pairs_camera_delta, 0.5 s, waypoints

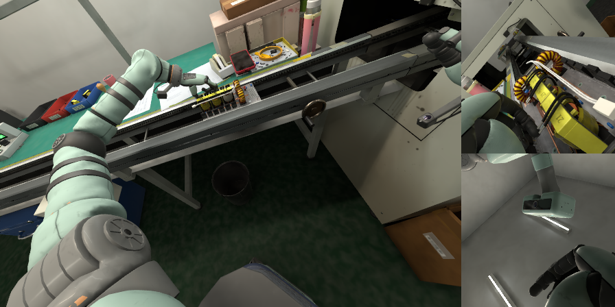R 260 -142 190, -76 -64 11, -46 41 -79, 9, tips 13 24 104, 13 55 105, 6 36 62. L -73 -199 555, 44 47 76, -88 39 26, 12, tips 14 -22 90, 15 -56 92, 5 -36 62. Camera 1100, -27 -55 -79

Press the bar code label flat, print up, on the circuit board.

R: position x=+0 y=+0 z=+0 grip=+1 thumb thumb_x=+0 thumb_y=+1 thumb_z=+0 index index_x=+0 index_y=+1 index_z=-1 middle middle_x=+0 middle_y=+0 middle_z=+0 | L: position x=+6 y=+3 z=+6 rotation rx=-9.9 ry=+3.4 rz=+1.1 grip=+1 thumb thumb_x=+0 thumb_y=+0 thumb_z=+0 index index_x=+0 index_y=+0 index_z=+0 middle middle_x=+0 middle_y=+0 middle_z=+0
